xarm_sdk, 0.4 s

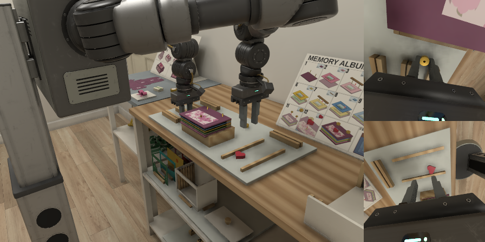R 479 -235 133, 0 0 -100, -100 0 0, 36. L 471 110 29, 0 0 -100, -100 0 0, 22. Base. Camera -115 -812 512, 47 78 -41, 84 -54 -5
right.set_servo_cartesian([479.4, -235.2, 133.2, -179.9, 0.0, -90.2])
right.set_gripper_position(280)
left.set_servo_cartesian([470.5, 110.2, 29.2, 179.9, -0.1, -89.8])
left.set_gripper_position(173)
base.move(0.0, 0.0, 0.0)

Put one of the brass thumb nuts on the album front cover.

left.set_servo_cartesian([470.2, 108.9, 32.9, 179.9, -0.1, -89.8])
left.set_gripper_position(0)
